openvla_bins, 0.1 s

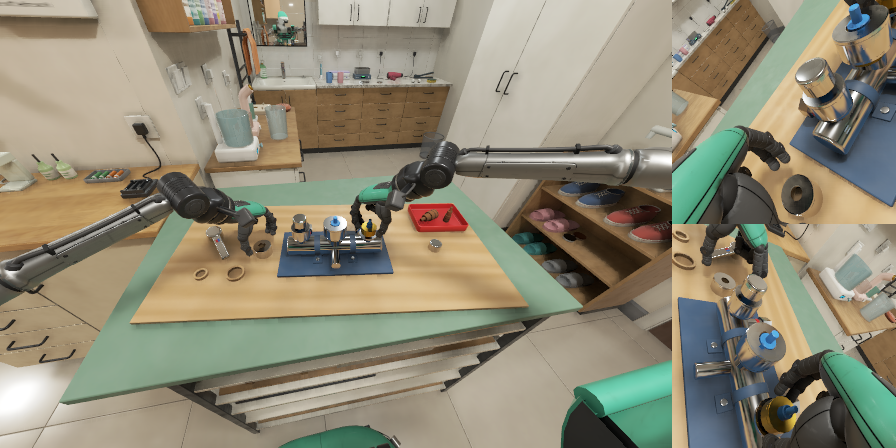R 80 8 539, -1 74 68, -75 -45 48, 40, tips 14 19 124, 24 74 126, 6 74 125, -10 40 65, -21 39 60. L -188 40 556, -1 74 67, -42 61 -68, 64, tips 15 -7 124, 24 -86 125, 6 -86 125, -10 -41 66, -22 -39 59. Base. Head -11 36. Camera 1332, 2 -75 -67

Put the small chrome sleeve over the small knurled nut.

128 128 128 128 107 107 106 128 128 128 128 128 128 128 128 128 128 128 128 128 128 128 128 128 128 128 128 128 172 128 128 128 128 128 128 128 128 128 128 128 128 128 128 128 128 128 128 128 128
